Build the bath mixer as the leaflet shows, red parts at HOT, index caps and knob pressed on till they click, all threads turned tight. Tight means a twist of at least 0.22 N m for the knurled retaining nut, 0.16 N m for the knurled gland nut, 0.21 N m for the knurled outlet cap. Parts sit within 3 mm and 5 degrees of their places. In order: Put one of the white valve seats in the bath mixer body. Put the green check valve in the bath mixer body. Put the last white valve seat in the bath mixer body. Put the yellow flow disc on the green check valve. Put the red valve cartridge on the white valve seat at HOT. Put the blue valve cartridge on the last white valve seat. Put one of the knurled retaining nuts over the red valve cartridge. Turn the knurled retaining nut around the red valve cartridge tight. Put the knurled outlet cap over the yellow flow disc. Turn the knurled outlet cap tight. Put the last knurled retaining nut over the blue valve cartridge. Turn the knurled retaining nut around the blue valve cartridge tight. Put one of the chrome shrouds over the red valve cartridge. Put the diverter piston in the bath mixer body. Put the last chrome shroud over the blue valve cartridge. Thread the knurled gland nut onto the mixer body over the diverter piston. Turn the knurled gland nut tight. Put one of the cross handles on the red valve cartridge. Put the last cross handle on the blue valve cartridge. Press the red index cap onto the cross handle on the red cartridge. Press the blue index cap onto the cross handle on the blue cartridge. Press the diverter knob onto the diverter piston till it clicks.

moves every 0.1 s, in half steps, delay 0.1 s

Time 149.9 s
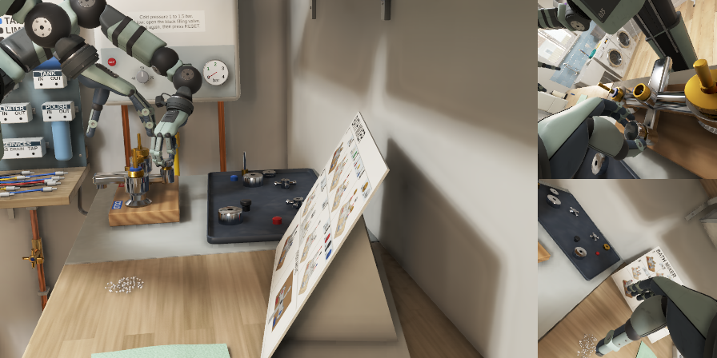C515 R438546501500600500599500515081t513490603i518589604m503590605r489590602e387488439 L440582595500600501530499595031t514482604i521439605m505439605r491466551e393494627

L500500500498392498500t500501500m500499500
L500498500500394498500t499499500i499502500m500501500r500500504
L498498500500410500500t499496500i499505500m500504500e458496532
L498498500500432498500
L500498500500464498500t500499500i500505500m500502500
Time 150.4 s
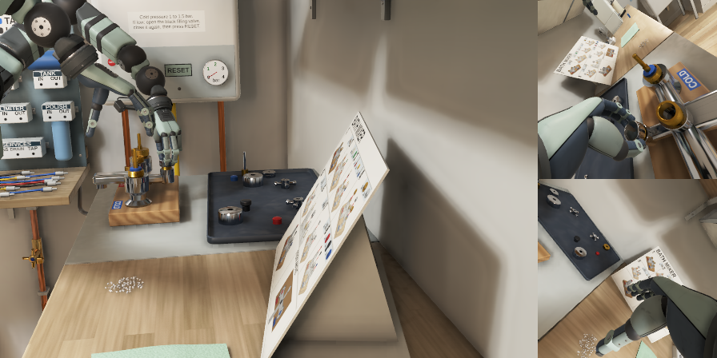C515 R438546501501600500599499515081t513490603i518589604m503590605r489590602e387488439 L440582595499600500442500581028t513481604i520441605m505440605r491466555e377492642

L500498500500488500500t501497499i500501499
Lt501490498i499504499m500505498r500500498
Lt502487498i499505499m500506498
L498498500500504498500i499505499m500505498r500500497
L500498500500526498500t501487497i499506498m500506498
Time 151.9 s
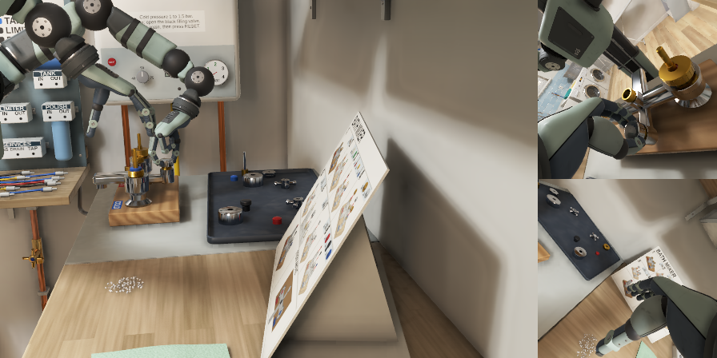C515 R438546501500600500599500515081t513490603i518589604m503590605r489590602e387488439 L440582595500600500583500556024t514479604i521443605m505442605r491465549e400496615

L498498498502566500500t500501500i500499500m500499500r500500501
L496498500500512500500
L496498500500460500500t499501500m500499500r500500501
L496500504500422500500i500499500m500499500
L496500504500400500500t499501500i500498500m500498500
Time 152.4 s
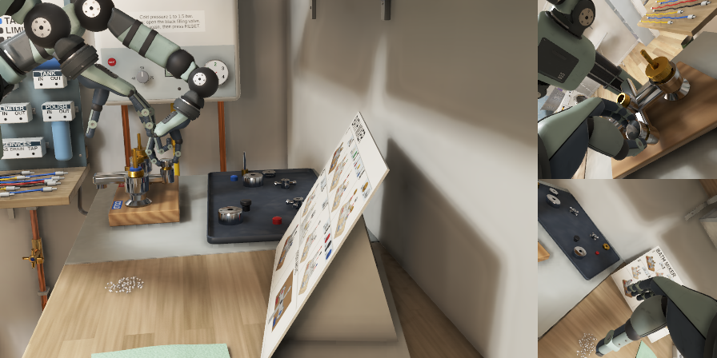C515 R438546501500600500599499515081t513490603i518589604m503590605r489590602e387488439 L441582594500600500591500543029t514482605i521441606m505441605r491465549e403496605

L496498502498392498500m500498500
L496498500498390498500t500501500
L498498500498390500500i500499500
L498498500498392500500r500501502
L498498500500390500500t499500500r500501503
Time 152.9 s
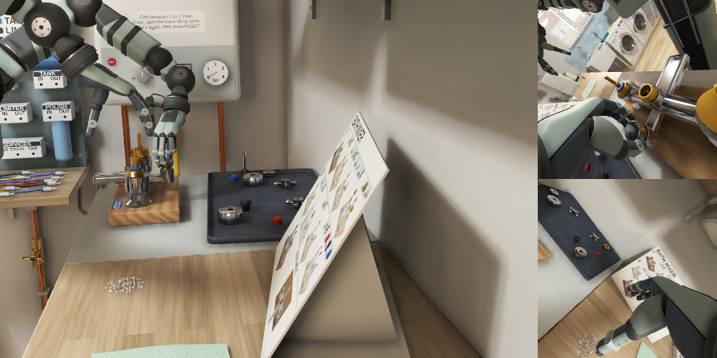C515 R438546501500600500599499515081t513490603i518589604m503590605r489590602e387488439 L440582595500600500510500599032t514483605i521439606m505439605r491465549e390494631

L498498500500394498500t499498500i499503500m500502500r500501506
L500498500500412498500t499495500i499506500m500505500
L500498500500438498500t499495500i499506500
L500498500500488498500t499500500i500506500m501500500e496504506
L500500500500540500500t501493499i499503499m500503499
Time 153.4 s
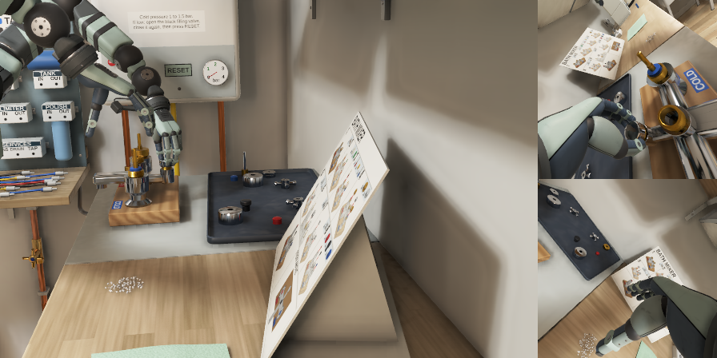C515 R438546501501600500599499515081t513490603i518589604m503590605r489590602e387488439 L440582595500600500439500579027t512481605i520442606m505441606r491466555e377490640

L500500500500578500500t502485496i499506498m500506497r500500498
L498500500500600500500
L498500500502610500500t500484496i499507498m500506498r500500497
L498498498502612500500t500484496i499509498m500507498
L498498498500610500500t500483495i499510497m499508497r500500498
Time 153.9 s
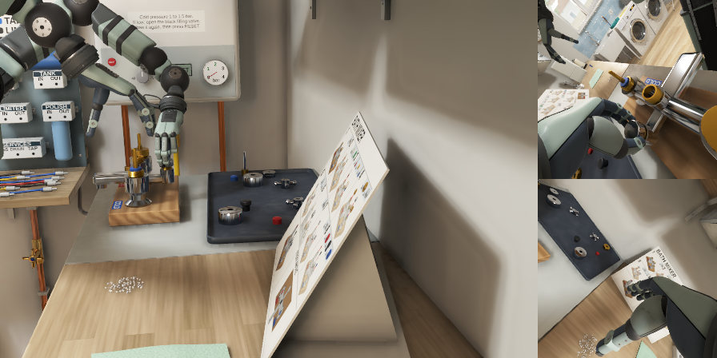C515 R438546501500600500599499515081t513490603i518589604m503590605r489590602e387488439 L440582595500600500516500599025t514479604i520442606m505442605r491466553e387493634

L498498498500610500500r500500498
L498498498502612500500r500500498
L498498498502608500500t500487496i499507498m500506498
L498498498502590502500t500496499i500502500m500502500r500500501
L498498498502564502500t500501500i500499500m501500500
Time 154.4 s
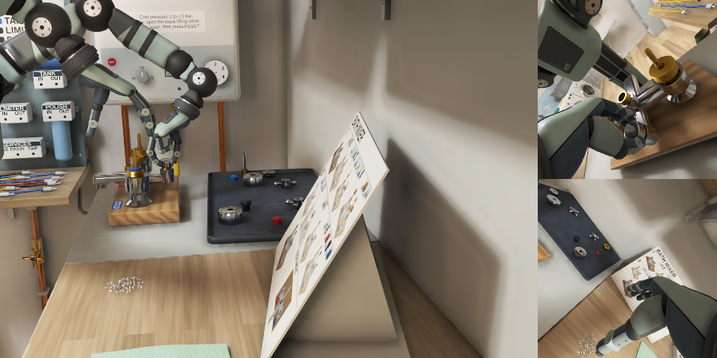C515 R438546501500600500599500515081t513490603i518589604m503590605r489590602e387488439 L440582595500600500592500540025t514480604i520442605m505442605r491466550e402496609

L498498500500512500500m500499500
L496498500500460498500t499501500m500499500
L496500504500422498500i500499500m500498500
L498500504498400498500t500501500i500498500m500498500
L496498502498392498500t500501500
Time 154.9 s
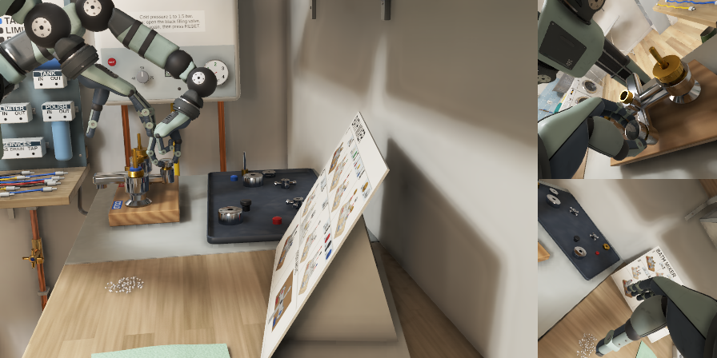C515 R438546501500600500599499515081t513490603i518589604m503590605r489590602e387488439 L441582595500600500580500560029t514482604i520440605m505440605r491466552e402496610

L496498500498392500500e444494600
L498498500498390500500i500499500r500500501
L498498500500390500500t499500500r500500502
L498498500500392498500m500499500r500500502
L498498500500396498500t499498500i499503500m500501500r500500503
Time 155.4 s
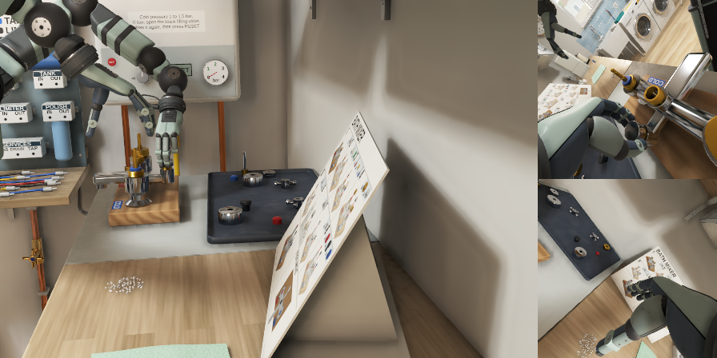C515 R438546501500600500599499515081t513490603i518589604m503590605r489590602e387488439 L440582595499600500489500599032t514483605i520438605m505439605r491466553e386493635

L498498500498412498500t499495500i499506500m500504500
L500498500498432498500t499495500
L500498500500462500500t500498500i500506500m500499500
Lt501494499i500503499m500502499
Lt502487497i499506498m500505498r500500498
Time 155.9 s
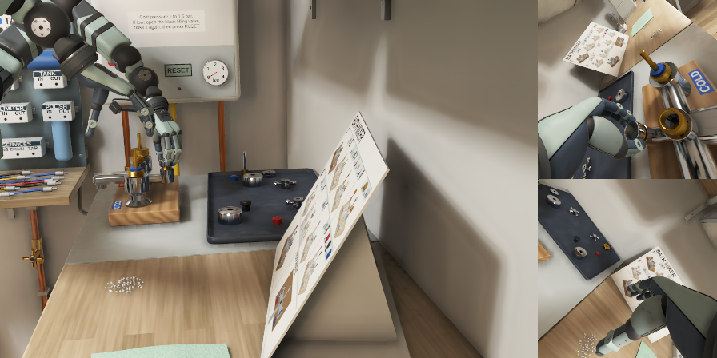C515 R438546501500600500599499515081t513490603i518589604m503590605r489590602e387488439 L440582595500600500434500575027t512481605i520443606m505440605r491466555e376490641

Lt502489497i499504498m500505499
L498498500500504498500t502487497i499506499m500505499r500500497
L500498500500526498500
L500498500500552500500i499507498r500500498
L498498498502580502500r500500498
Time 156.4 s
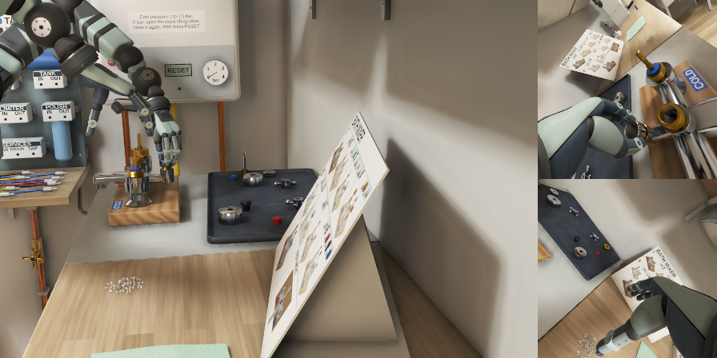C515 R438546501501600500599499515081t513490603i518589604m503590605r489590602e387488439 L440582595500600500445500583025t514480604i520442606m505442605r491466552e377491641

L498498498502600500500t500486496r500500498
L498498498500608500500i499508498m500505498r500500498
L498498498500610500500t500484496m500506498r500499498
L498498498502610500500t500483495i498510498r500499498
L498498498502610500500r500499498
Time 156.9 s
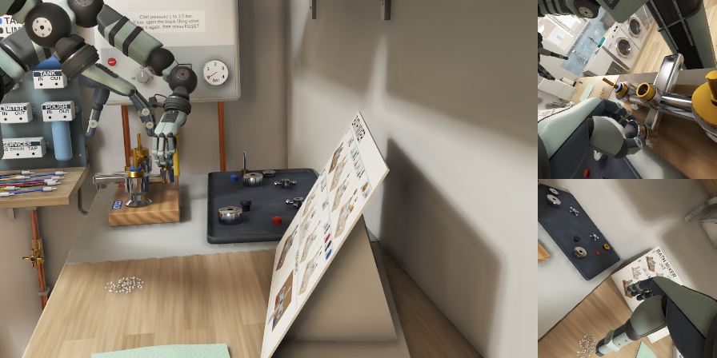C515 R438546501500600500599499515081t513490603i518589604m503590605r489590602e387488439 L440582595501600500536500593024t514479604i521442605m505442605r491466549e391494630

L496498498502610502500t499483495
L496498498502606502500t499487497i499508498m500505498
L498498498502588500500t500496499i500502499m500502499
L498496498500562500500t501500500i500499500m500499500r500500501
L496496500500512500500t500501500
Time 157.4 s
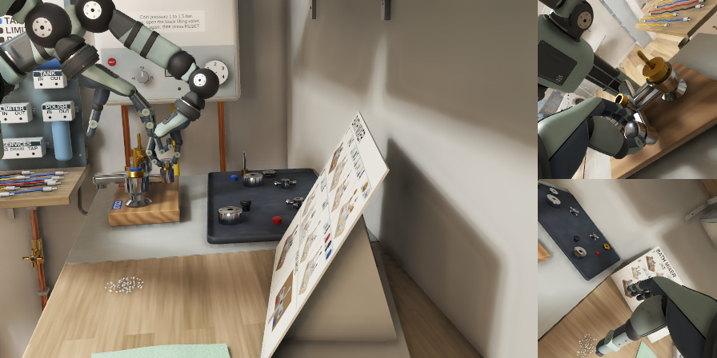C515 R438546501500600500599500515081t513490603i518589604m503590605r489590602e387488439 L441582595500600500596500527026t515480604i520441605m505442605r491465548e403497604

L496498502500460500500i500499500m500499500
L496500502500422498500t499500500m500499500
L496500504500400498500t499501500i500498500m500498500
L496500504500390500500e452494608
L496498502498390500500t500501499
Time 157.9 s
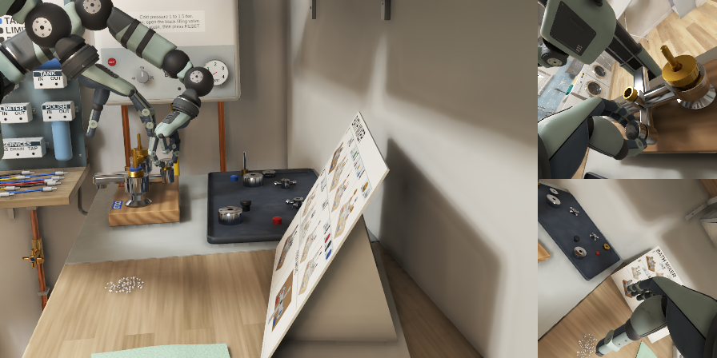C515 R438546501500600500599500515081t513490603i518589604m503590605r489590602e387488439 L441582595500600500567500575030t514482605i520439606m505440605r491465549e400495615

L496498500498390498500r500501501
L498498498500390498500r500501502
L498498500500392500500t499500500r500501504
L500498500498396500500i500503500m501501501r500500506
L500498500498410498500t498497501i500506500m501504501
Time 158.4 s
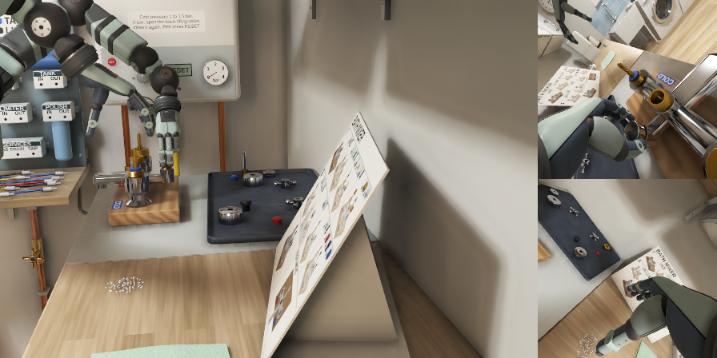C515 R438546501500600500599499515081t513490603i518589604m503590605r489590602e387488439 L440582595499600500470500595032t514483604i520438606m505439605r491466552e382493639

L498498500500436498500t499496500
L498500500500488500500i500506500m500506500
L500500500500540500500i499503499m499503499
L500500500502580500500t501490498i499506498m499506497r500500499
L498500502502602500500t501483496i499509497m500508496r500500497
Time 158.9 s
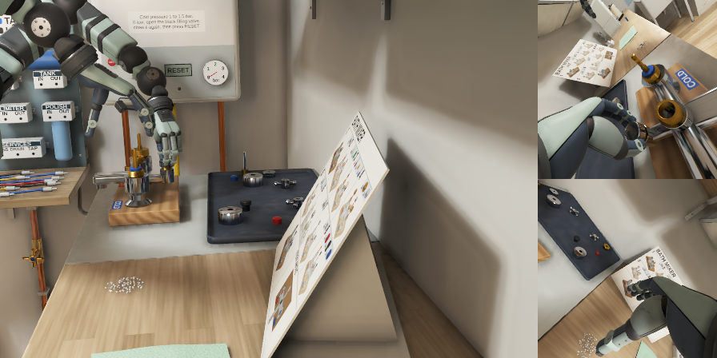C515 R438546501501600500599499515081t513490603i518589604m503590605r489590602e387488439 L440582595500600500457500590027t513482604i520443606m505442606r491466555e378492642

L498500500500610500500t500481495i499510497m500508497
L500498500500610500500m500509497
L498498500500610500500r500500498
L498498500500610500500r500500498
L498498498500612500500r500500498
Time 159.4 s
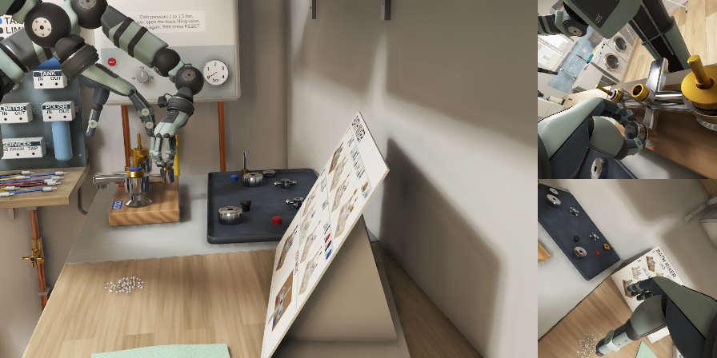C515 R438546501500600500599499515081t513490603i518589604m503590605r489590602e387488439 L440582595500600500554500584024t514480604i521443605m505443605r491466552e394495626

L498498498502608500500t500487497i499508498m500507498
L498498498502590500500t500495499i499503499m500502499r500500501
L498498498500564500500t500501500i500499500m500499500
L498498500500514500500
L498498500500462500500t499500500i500499500m500499500
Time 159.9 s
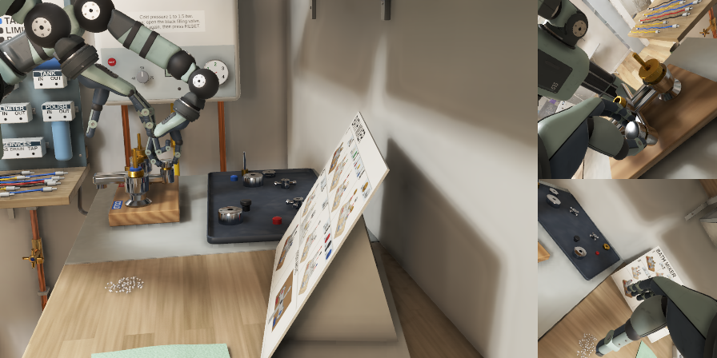C515 R438546501500600500599499515081t513490603i518589604m503590605r489590602e387488439 L440582595500600500597500522027t515482604i521442605m505442605r491466552e404496601

L498500502500422498500t499500500m500499500
L498500504500400498500t499502500i500498500m500498500
L496498502498390500500m500498500e454496610
L496498500498390500500t500501500
L498498500498392498500i499498500m500498500r500500502
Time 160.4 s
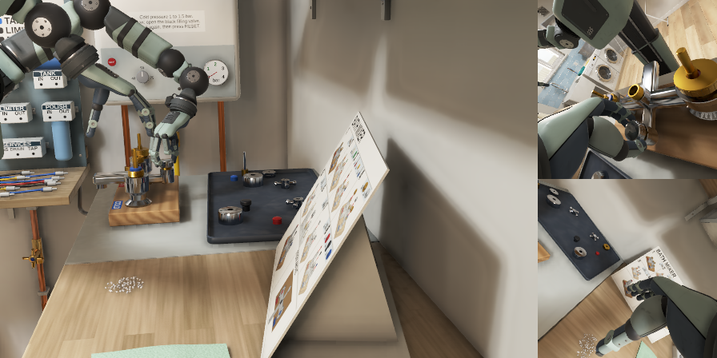C515 R438546501500600500599499515081t513490603i518589604m503590605r489590602e387488439 L440582595500600500549500587031t513484605i521440606m505440605r491466552e397495622

L498498500500392498500t499499500i499499500m500499500
L498498500500390500500r500500503
L498498500498394498500t499498500i500503500m500502500e440498552
L498498500498410498500t500495500i500506500m500506500
L500498500500434498500t500495500
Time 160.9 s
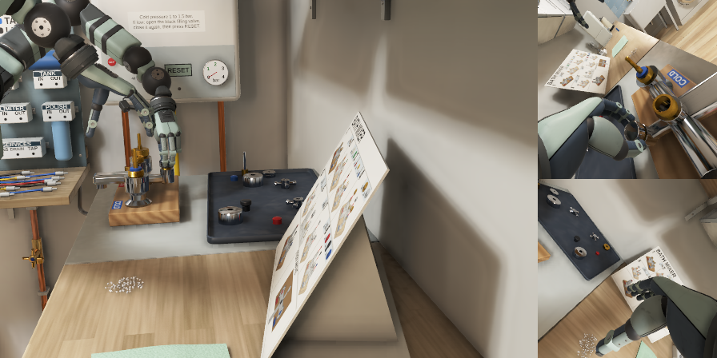C515 R438546501500600500599500515081t513490603i518589604m503590605r489590602e387488439 L440582595500600500453500588030t513482605i520440606m505439606r491466555e379493641

L500498500500464500500t500495500i500506500m500501500
L500498500500488500500t501494499i499504499m500503498
Lt502486496i499506498m499507497r500500498
Lt502483495i498507497m499508497
L500498500500504498500r500500498
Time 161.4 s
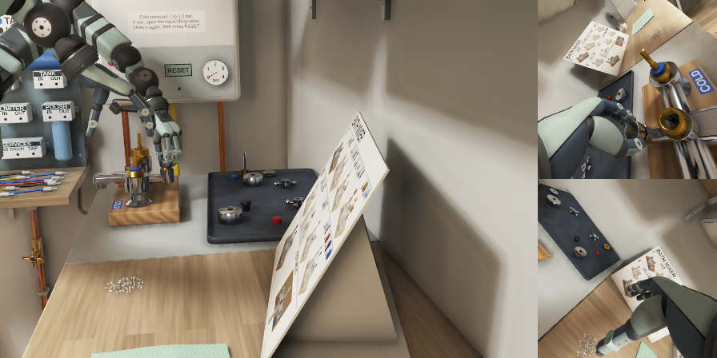C515 R438546501500600500599500515081t513490603i518589604m503590605r489590602e387488439 L440582595500600500434500575025t513480605i520443606m505442605r491466554e376492643

L500498500500526500500t502477492i498512496m500511496r500500498
L500498500500552500500t502474490i498514496m500513495r500500498
L500498498500580500500t502473490i498515496r500500498
L498498498502602500500i498515495r500500498
L498498498502610500500t501473489r500500498
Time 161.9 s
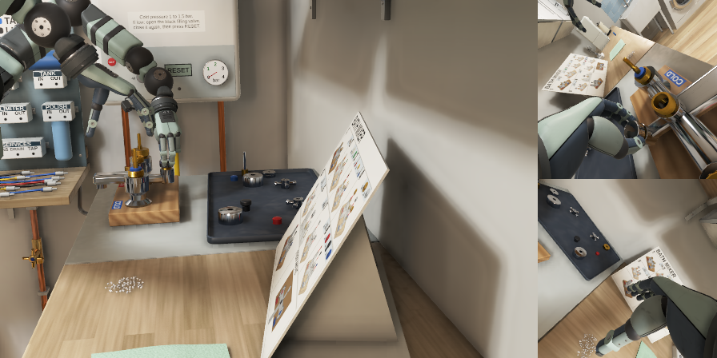C515 R438546501501600500599499515081t513490603i518589604m503590605r489590602e387488439 L440582595500600500474500597023t514479604i520443605m505443605r491466551e380493641

L498498498500610500500r500499498
L498498498500612500500
L498496498502612500500t500473489r500499498
L498496498502612500500
L498496498502608500500t500479493i498511497m500510496
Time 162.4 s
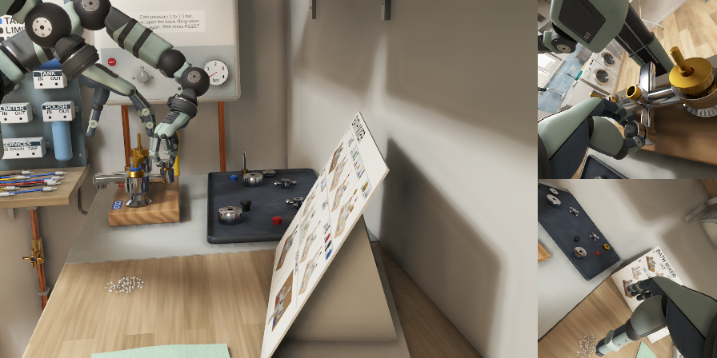C515 R438546501500600500599500515081t513490603i518589604m503590605r489590602e387488439 L440583595500600500570500571023t514479604i520443605m505443605r491465548e397495621

L498496498502592500500t500493498i499504499m500503499r500500501
L498496498500566500500t500501500i500499500m500499500
L498496498500514500500
L496498500500462500500t499500500m500499500
L496498502500422500500t499500500i500500499m500499500
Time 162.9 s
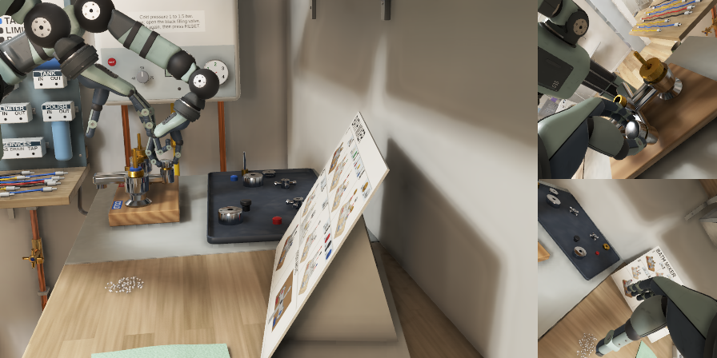C515 R438546501500600500599499515081t513490603i518589604m503590605r489590602e387488439 L440582594500600500596500530028t515481604i521441605m505441605r491465549e404497602

L496498504500400500500t500502500i500498500m500497500
L496500504498392498500t500502499i500497500
L496500502498390498500m500499500
L496498500500390500500t500501500i499500500r500501502
L498496498500392500500t499500500r500501504
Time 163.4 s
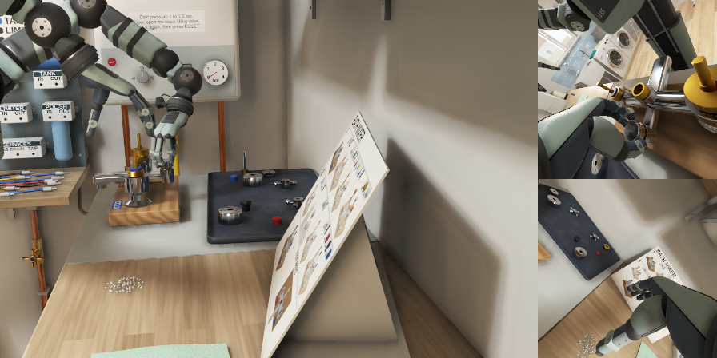C515 R438546501500600500599500515081t513490603i518589604m503590605r489590602e387488439 L440583595500600500531500595032t514484604i521438605m505439605r491465549e393494626

L500498498498392498500t499500501m500499500r500501504
L500498500498394498500t499499500i500501500m501501500r500501505e442494550
L498498502500410500500t499496500i500504500m501505500
L498498500500436500500t499495500i500504500
L500498498500490498500i500504500m499500500
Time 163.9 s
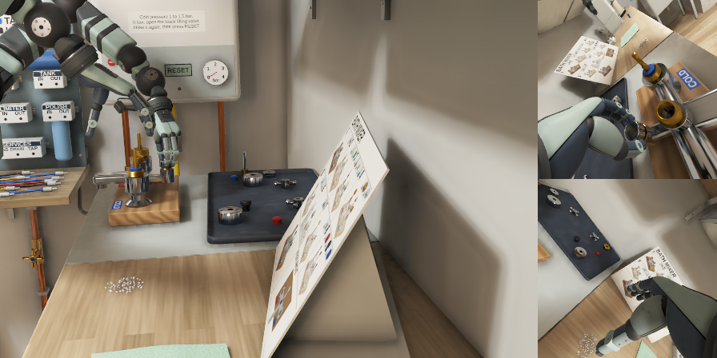C515 R438546501500600500599499515081t513490603i518589604m503590605r489590602e387488439 L440582595499600500442500582029t513482604i520441605m506440605r491467555e378491641

L500500500500540498500t501500500i500501500m500501499
L500500502500578500500t502488498i499504499m500506498r500500499
L500500500502600500500t502477493i499510497m500512496r500500497
L498500500502610500500t501475492i499512497m499512496
L498500498500610500500t500474490i498514496m499513495
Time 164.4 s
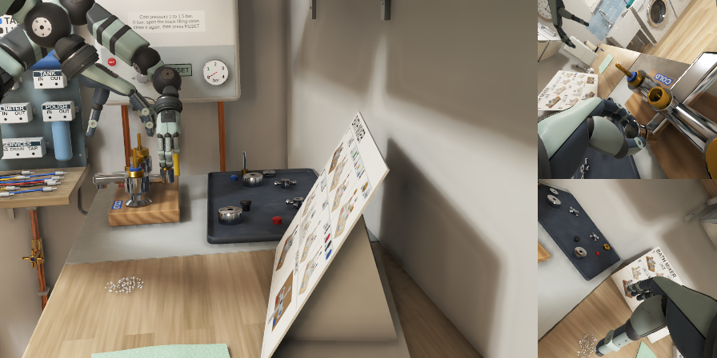C515 R438546501500600500599500515081t513490603i518589604m503590605r489590602e387488439 L440582595500600500495500600024t515479604i520442605m505443605r491466554e384493637

L498498498500610500500t500474490r500500498
L496498498502610500500r500500498
L498498498502610500500r500500498
L498498498502606500500t499480493i499511497m500510496
L498498498502590500500t500493498i500504499m500503499r500500501
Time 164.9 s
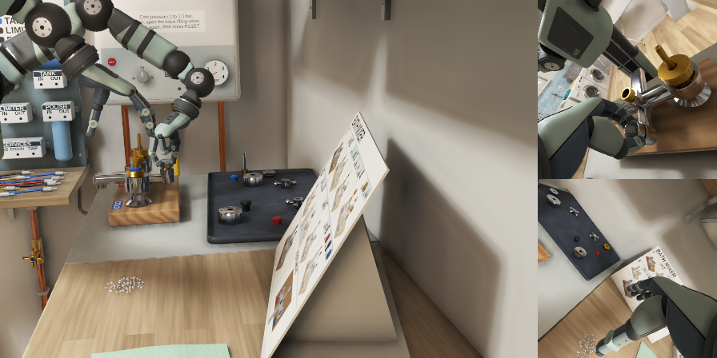C515 R438546501500600500599500515081t513490603i518589604m503590605r489590602e387488439 L440583595500600500583500555023t515479604i519442605m504443605r491466551e400496614

L498496498502564500500t500501500i500499500m500499500
L498496500500512500500
L498498500500460500500t499500500i500499500m500499500
L496500502500420498500t499500500m500499500
L496500504500398498500t499502500i500498500m500497500
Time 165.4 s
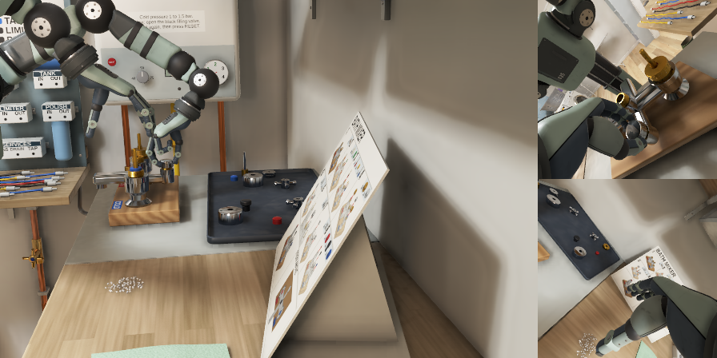C515 R438546500500600501599499515081t513490603i518589604m503590605r489590602e387488439 L441582594500600500594500535028t515481604i520440605m504442605r491466552e403497605

L496500504498390500500m500498500
L496498502498392498500e444494602
L496498500500392498500m500499500r500500501
L498498500500390500500t499500500m501499500r500500502
L498498500498390500500r500500503
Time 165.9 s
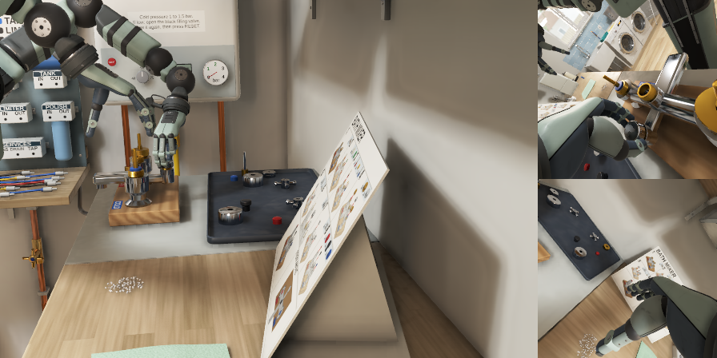C515 R438546501500600500599499515081t513490603i518589604m503590605r489590602e387488439 L440583595500600501510499599032t514483604i520438605m504439605r491466552e390494631

L498498500498394498500t498498500i500502500m501501500
L500498498500412498500t499495500i500505500m500504500
L500498498500434498500i500505500
L500498500500462498500t500495500i500505500m500505500
Lt501495499i500502499m500502499
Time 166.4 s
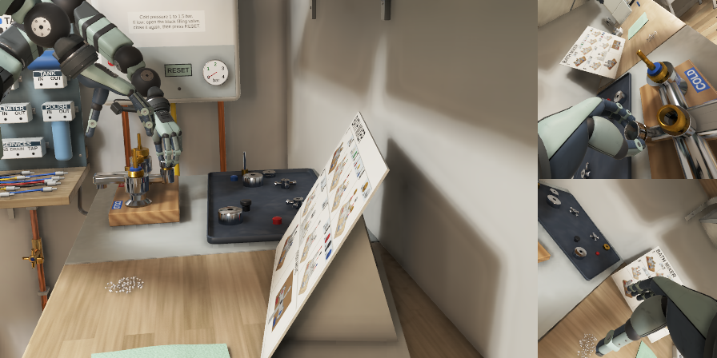C515 R438546501500600500599499515081t513490603i518589604m503590605r489590602e387488439 L440582595500600500436500576027t512481605i520442606m505441605r491466555e377491642

Lt502483495i499507498m500507497r500499499
Lt504473490i498512496m500512495r500500497
L498498500500504500500t504471489i498514496m500513495
L500498498500526500500i498515495m500514495r500500498
L500496498500554500500t503472489r500500498
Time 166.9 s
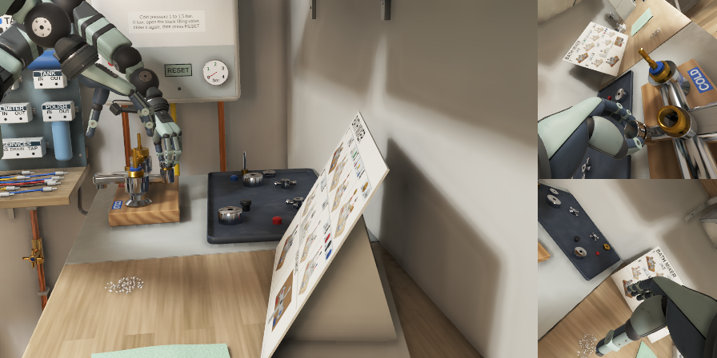C515 R438546501500600500599499515081t513490603i518589604m503590605r489590602e387488439 L440583595500600500437500577024t513478604i520442605m505442605r491466552e376491642

L498496498500580500500r500500498
L498498498502600500500m499513495r500500498
L498498498502608500500
L496496498502610500500r500499498
L496496498500610500500
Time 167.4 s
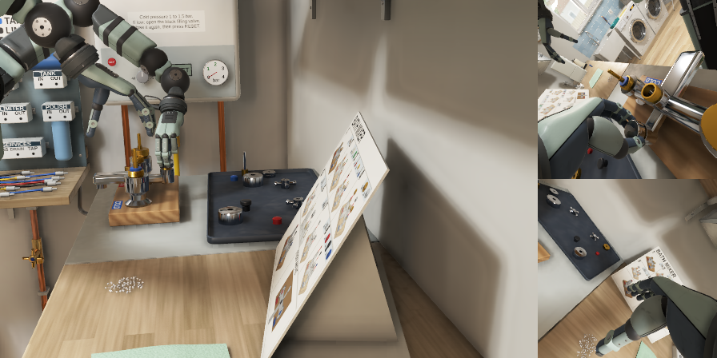C515 R438546501501600500599499515081t513490603i518589604m503590605r489590602e387488439 L441583595500600500516500599023t514478604i520443605m505443605r491466550e387493634

L496498498500610502500
L496496498502610502500t499472489r500499498
L496496500502604500500t498478493i499512497m501509497r500499499
L496498500500500500500t497492498i500504499m500503499r500500501
Lt496501500i501500500m500499500r500501501
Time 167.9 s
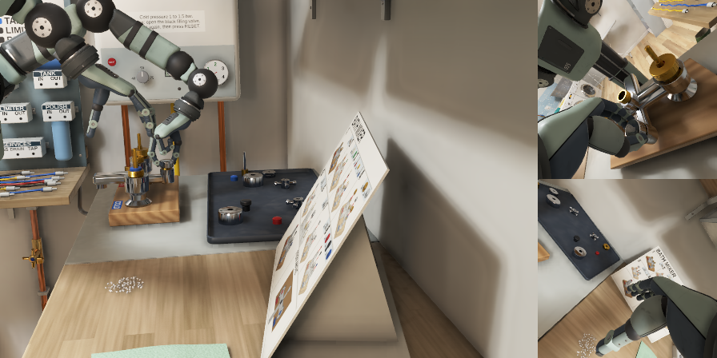C515 R439546500500600500599500515081t513490603i518589604m503590605r489590602e387488439 L441583594500600500588500547023t521478604i520442605m504445604r491464547e402496609

Li500499500m500498500
Lt498500500m500499500
Lt499500500i500499500m500499500
hold
L498498500500498500500t499504500i500496500m500496500
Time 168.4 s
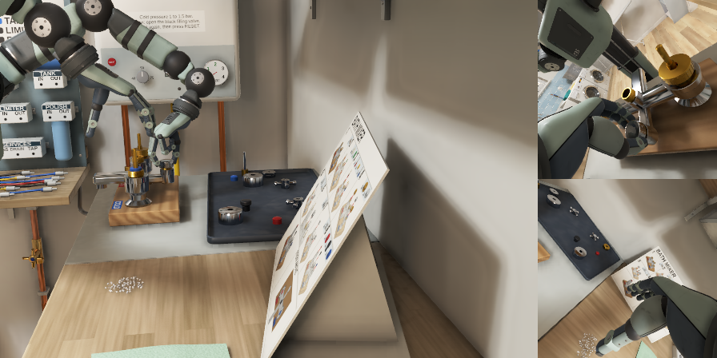C515 R438546501500600500599499515081t513490603i518589604m503590605r489590602e387488439 L441583594500600500578500563028t517482605i520440605m504442605r491465548e401496614

L496498502500496500500t497504499i500496500r500501503
L496500502500492500500t496504499m501497500r500501505
L496500500500486498500t497501500i500499500
L498498500500472498500m501499500r500500504
L498498500500456500500t499499500
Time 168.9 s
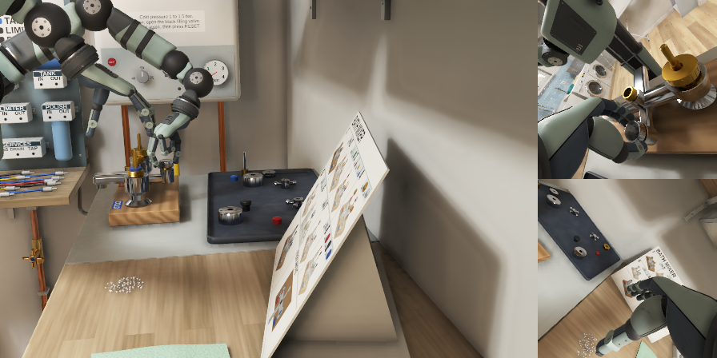C515 R438546501500600500599499515081t513490603i518589604m503590605r489590602e387488439 L440583594500600500572500570036t513486604i520437605m505438605r491466553e400496616

L496498500498448500500t500499500
L496498502498448500500r500500501
L498498502500462500500t500496500i500504500m500504500
L498500500500486500500t500495500i500505500m500505500
L498500498500502500500i500505500
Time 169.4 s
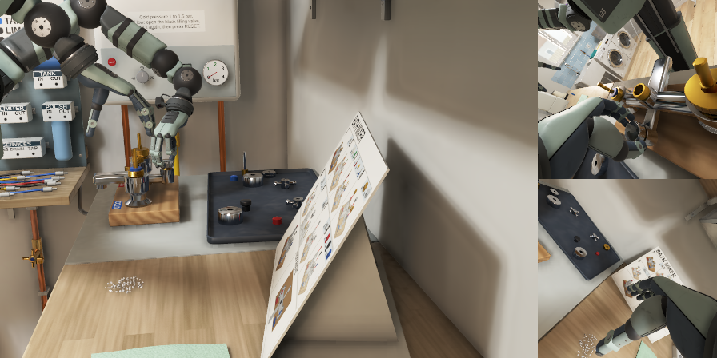C515 R438546501501600500599499515081t513490603i518589604m503590605r489590602e387488439 L440582595500600500539500592032t513483604i520438605m505439605r491466555e394494626

L498500498500506500500t500501500i500505500m500505500
L498498500500508498500i500505500m500505500
L498498500500510498500i499501500m500505500
L498498500500512500500t500491499i499504499m500502499
L498500502500516500500t501478494i498510497m500507496r500500498
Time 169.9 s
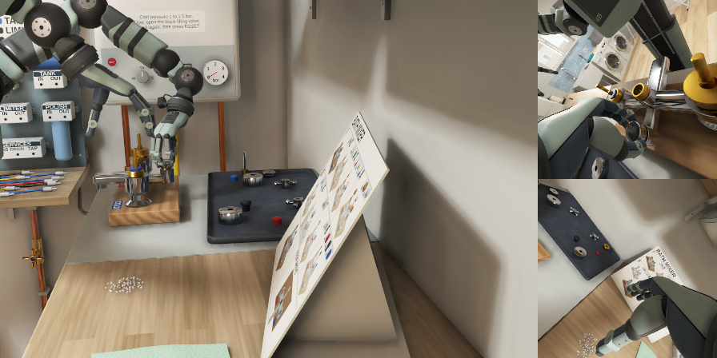C515 R438546501500600500599499515081t513490603i518589604m503590605r489590602e387488439 L440583594501600500545500589028t513484604i520443606m505444606r491466555e394494625

L498500502500520500500t502469489i498514495m499511494
L498498500500524500500t502471490m499512495r500500497
L496496500500524500500t502471490i498516495m500514495
L496496500500524500500t502470488i498517494m500514494r500500498
L496498500502524500500t501468487i498518494m500515493r500500498
